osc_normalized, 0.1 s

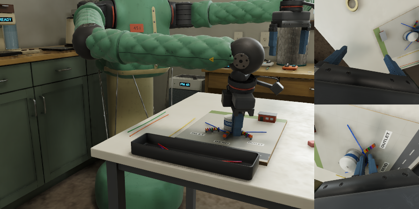R 968 -30 769, -21 9 -97, 89 -39 -23, 11. L 856 232 960, 0 0 -100, 0 -100 0, 110. Camera 1622 -516 1048, -90 35 -25, 37 93 -1

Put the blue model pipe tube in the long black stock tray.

[-0.004, 0.007, -0.004, 0.000, 0.000, 0.000, 0.80, 0.000, 0.000, 0.000, 0.000, 0.000, 0.000, -1.00]
